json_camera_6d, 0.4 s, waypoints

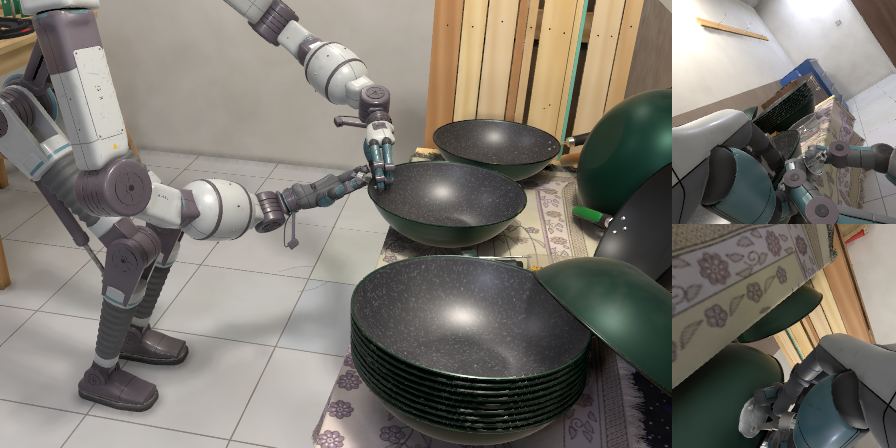R 59 -105 1745, 72 -24 -65, 55 -36 75, 18, tips 21 38 153, 30 75 154, 5 78 154. L 109 -96 1751, 8 99 -7, -10 8 99, 3, tips 29 -54 151, 30 -92 155, 7 -63 149. Base. Camera 1347, 2 -89 -46
{"right": {"position": [0.059, -0.105, 1.745], "rotation": [0.415, 0.900, 0.133, 0.551, -0.365, 0.750], "gripper": 0.018, "thumb": [0.021, 0.038, 0.153], "index": [0.030, 0.075, 0.154], "middle": [0.005, 0.078, 0.154]}, "left": {"position": [0.109, -0.096, 1.751], "rotation": [-0.991, 0.076, -0.111, -0.105, 0.082, 0.991], "gripper": 0.003, "thumb": [0.029, -0.054, 0.151], "index": [0.030, -0.092, 0.155], "middle": [0.007, -0.063, 0.149]}, "base": [0.000, 0.000, 0.000]}

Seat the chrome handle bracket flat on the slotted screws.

{"right": {"position": [0.055, -0.105, 1.749], "rotation": [0.416, 0.900, 0.133, 0.548, -0.365, 0.752], "gripper": 0.022, "thumb": [0.021, 0.036, 0.153], "index": [0.030, 0.079, 0.154], "middle": [0.006, 0.081, 0.154]}, "left": {"position": [0.109, -0.095, 1.751], "rotation": [-0.991, 0.076, -0.108, -0.102, 0.079, 0.992], "gripper": 0.000, "thumb": [0.026, -0.063, 0.148], "index": [0.030, -0.089, 0.154], "middle": [0.007, -0.060, 0.147]}, "base": [0.000, 0.000, 0.000]}
